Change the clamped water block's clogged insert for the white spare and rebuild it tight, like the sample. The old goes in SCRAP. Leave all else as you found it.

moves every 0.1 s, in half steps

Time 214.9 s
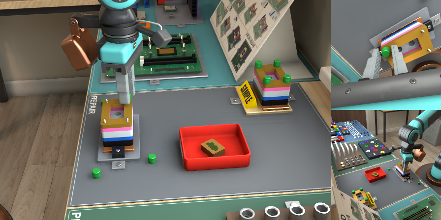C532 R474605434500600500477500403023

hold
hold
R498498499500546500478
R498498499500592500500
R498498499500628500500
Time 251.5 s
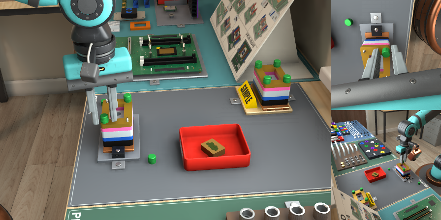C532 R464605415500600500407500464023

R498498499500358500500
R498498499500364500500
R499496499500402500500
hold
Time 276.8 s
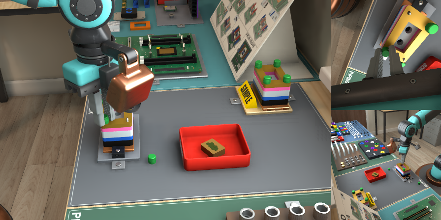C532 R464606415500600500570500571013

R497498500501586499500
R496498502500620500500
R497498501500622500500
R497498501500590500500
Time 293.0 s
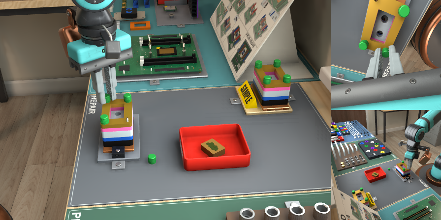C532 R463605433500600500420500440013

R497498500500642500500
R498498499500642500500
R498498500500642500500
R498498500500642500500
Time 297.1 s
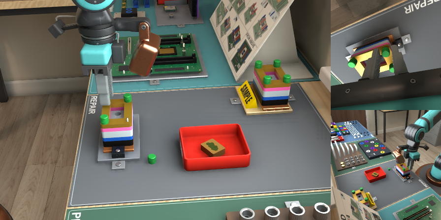C532 R463605433500600500508500600022

R498498498500358500500
R498498500500358500500
R498498499502356501500
R498498499502356501500
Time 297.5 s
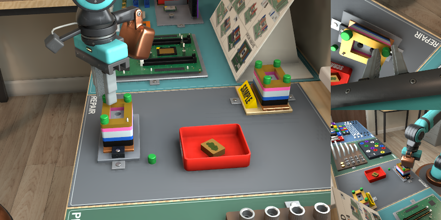C532 R463605433500600499433500574022

R499498499500358500500
R497498499500358500500
R497498499500358500500
R498498498500358500500
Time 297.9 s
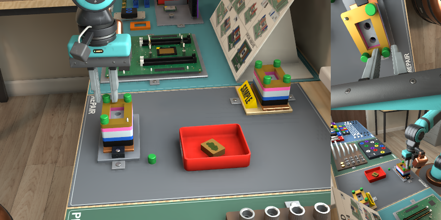C532 R463605433500600499400500490022

R498498500500358500500
R498496499500358500500
R498496499500356500500
R498498499500364500500
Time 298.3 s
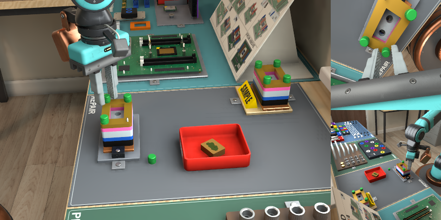C532 R463605433500600500439500421022

R499498498500402500500
hold
hold
R498498500
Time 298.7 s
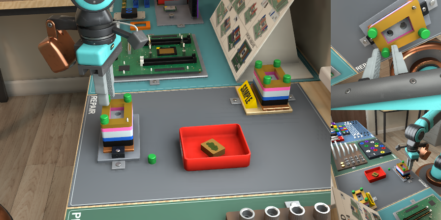C532 R463605433500600500477500403022

hold
R498498500500500500500
hold
R498496498500524500478
R498496498500568500500
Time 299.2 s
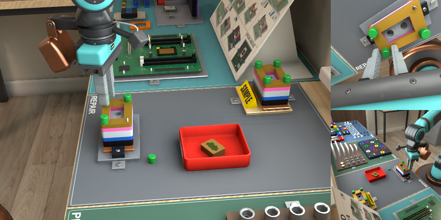C532 R463606433500600500475500403021

R498498499500608500500
R497498499500632500500
R497498499500640500500
R497498500500642500500
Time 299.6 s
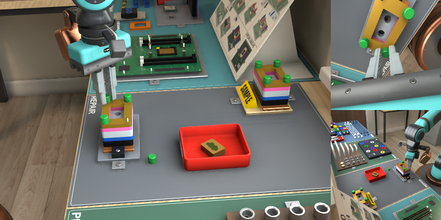C532 R463605433500600499427500432014

R497498500500642500500
R498498499500642500500
R498498500500644498500
R498496500500644498500
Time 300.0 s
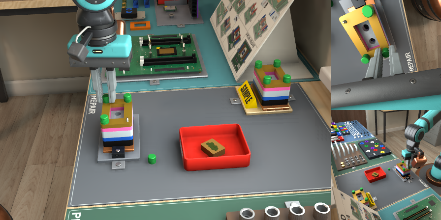C532 R463606433499600500400499507014

R498496500500642498500
R500496500500642500500
R500496500500642500500
R500496500500642500500
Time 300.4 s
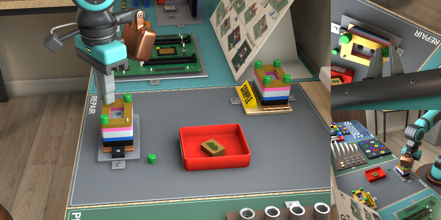C532 R463606433499600500445499584014

R500496500498642499500
R500496500499644497500
R500496500498644498500
R500496500500642498500
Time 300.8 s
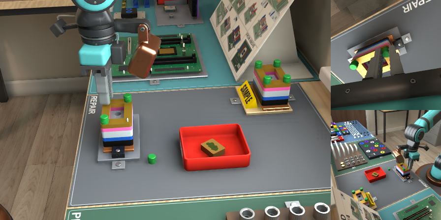C532 R463606433499600500525500597014

R500496500500642498500
R499496498500642500500
R499496498500642500500
R500496497500642500500
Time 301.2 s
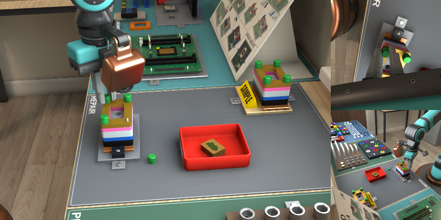C532 R463606433500600501588500548014

R499496497498642499500
R499496497498644499500
R500496498498644500500
R500496498500642500500
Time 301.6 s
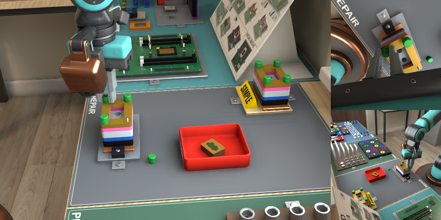C532 R463606433500600500595500469014

R499496498500618500500
R499496498500574500500
hold
hold
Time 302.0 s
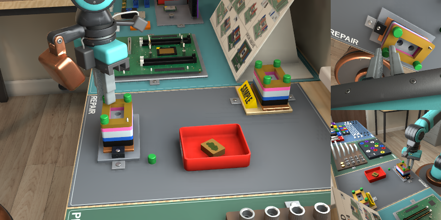C532 R463606433500600500567500425014

hold
hold
R498496499500454500510
R498496499500408500508
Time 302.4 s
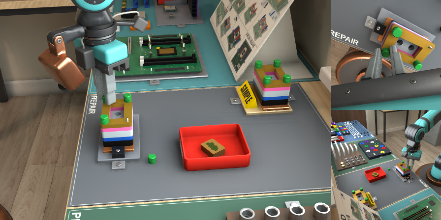C532 R463605433500600500569500428024

R499498499500374500500
R497498500500362500500
R497498499500358500500
R498496499500358500500
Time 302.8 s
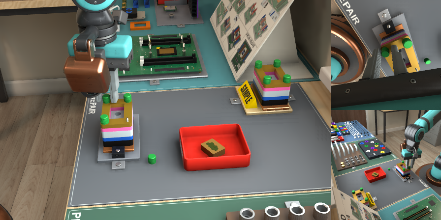C532 R463605433500600500600500495022

R498498500500358498500
R498498500500358498500
R496498499501356498500
R497496498500356500500
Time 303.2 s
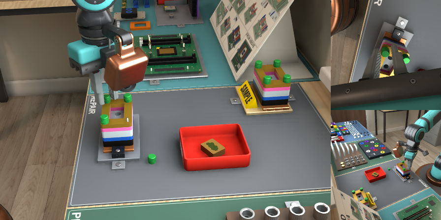C532 R463606433500600500572500570022

R497496500500358500500
R497498499500358500500
R497498499500358500500
R498498498500358500500
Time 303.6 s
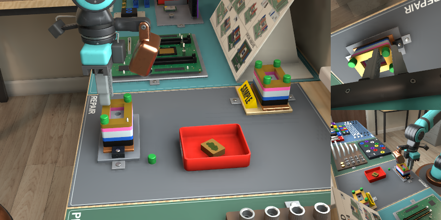C532 R463605433500600500498500600022

R498498500502358500500
R498498500502358500500
R498498499500356500500
R498498499500356500500
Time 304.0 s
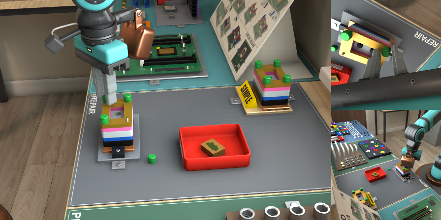C532 R463606433500600500425500566022

R499496499500358500500
R499496498500358500500
R497498499500358500500
R498498500500358500500
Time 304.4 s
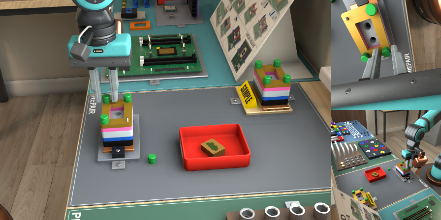C532 R463605433500600500400500490022

R498498500500358500500
R498498499500358500500
R498498499500356500500
R498498499500364500500
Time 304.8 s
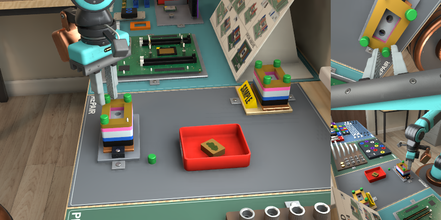C532 R463606433500600500439500421022

R499496498500402500500
hold
hold
R498498500
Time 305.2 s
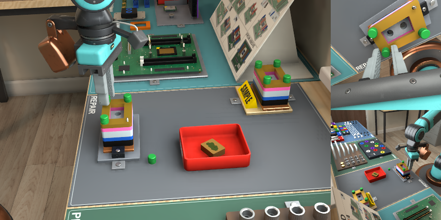C532 R463605433500600500477500403022

hold
hold
R498498498500546500478
R498498498500590500500
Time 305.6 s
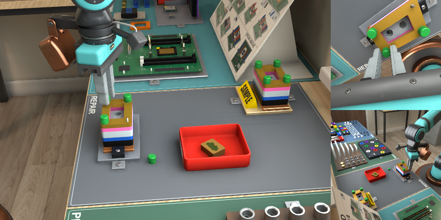C532 R463605433500600500466500406014

R498498499500626500500
R497498499500638500500
R497498500500642500500
R497498500500642500500
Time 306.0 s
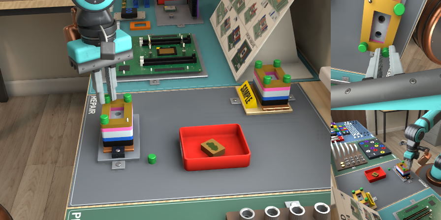C532 R463605433500600500415500448014

R497498501500642500500
R498498499500642500500
R498498500500644500500
R498498500500644500500
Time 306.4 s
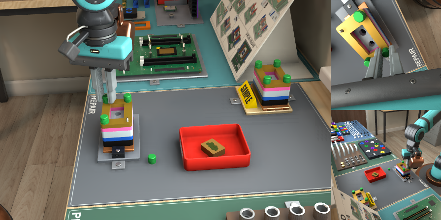C532 R463605433499600500407499537014

R500498500500644500500
R500498500499642498500
R500498500499642498500
R500498500500642497500
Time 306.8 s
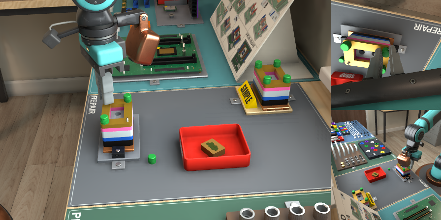C532 R463606433499600500454499589014

R500498500499642497500
R500498500501642498500
R500498500500642500500
R500498500500644500500
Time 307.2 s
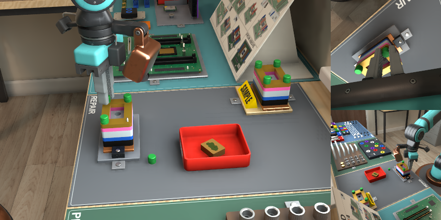C532 R463606433499600501543500590014

R500498500500644500500
R499498498499642498500
R499498499499642499500
R499498497498642499500
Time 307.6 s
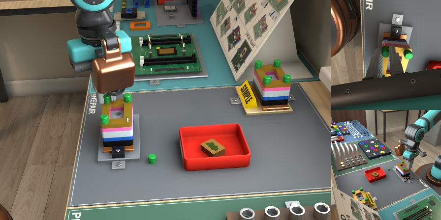C532 R463606433500600501596499529014

R499498497500642500500
R500498498500642500500
R500498498500642500500
R500500498500636500500
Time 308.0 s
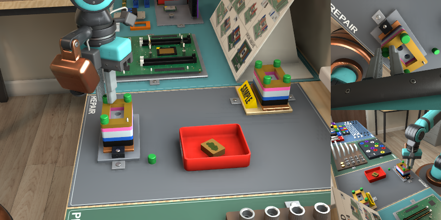C532 R463606433501600500587500450014

R499498498500598500500
hold
R499498499500520500500
hold
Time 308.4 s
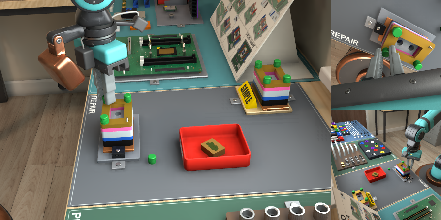C532 R463606433501600500566500425014

hold
hold
R498498499500454500510
R498498499500408500508
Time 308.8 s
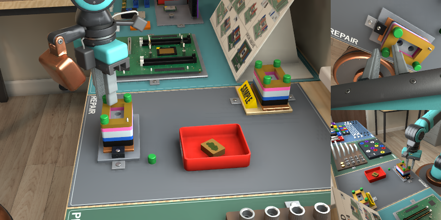C532 R463606433500600500574500433023

R499498499500372500500
R497498500500360500500
R497498499500358500500
R498498499500358500500
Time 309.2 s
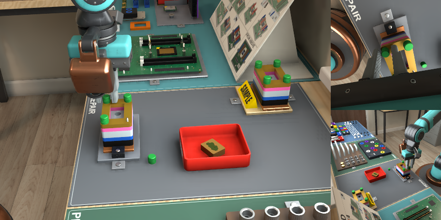C532 R463606433500600500600500505022

R498498500500358500500
R498498500500358500500
R498498499501358498500
R497498498501358498500
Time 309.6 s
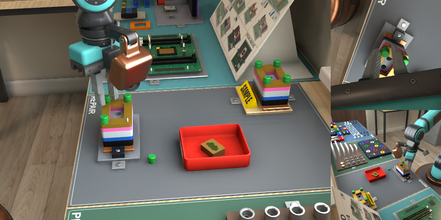C532 R463606433500600500564500577022

R496496499501356499500
R497496499500356500500
R498496501500358500500
R498498500500358500500
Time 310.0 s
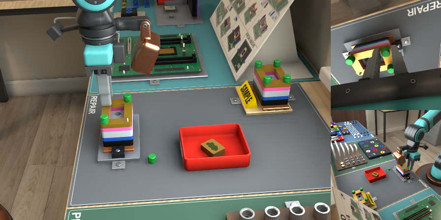C532 R463606433500600500498500600022

R498498498500358500500
R499498498500358500500
R498498499500358500500
R498498499502358501500
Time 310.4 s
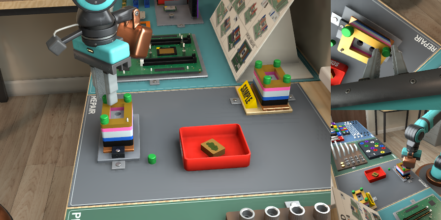C532 R463606433500600499419500559022

R497498500501356501500
R497498499500356500500
R497498499502358499500
R498496498500358500500
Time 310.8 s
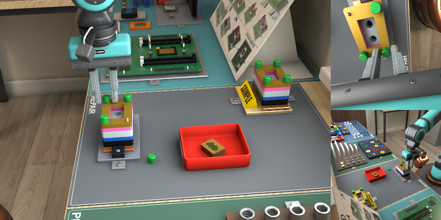C532 R463606433500600499400500490022

R498496498500358500500
R498498499500358500500
R498498499500358500500
R498498499500364500500
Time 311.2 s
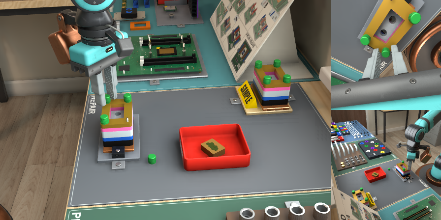C532 R463606433500600500447500415022

R499498498500402500500
hold
R498498501
hold
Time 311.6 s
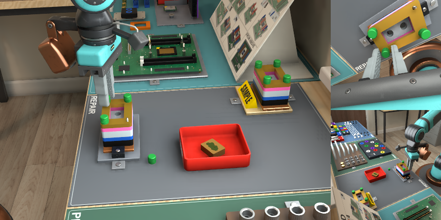C532 R463606433500600500478500403022

hold
R498496498500500500500
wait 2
R498498500500546500478
R498498500500590500500
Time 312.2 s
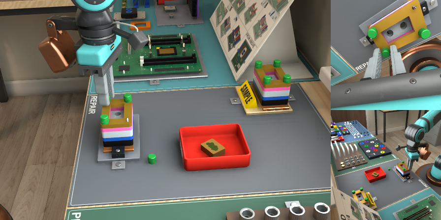C532 R463606433500600500473500404014

R498498499500626500500
R497498499500638500500
R497498500500640500500
R499498499500642500500
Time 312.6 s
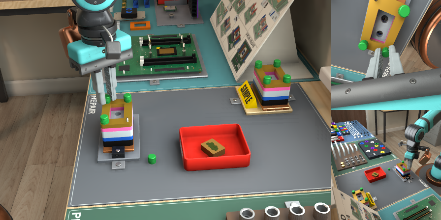C532 R463606433500600500415499448014

R498498499500642500500
R498498499500642500500
R498498500500642498500
R498498500500642498500
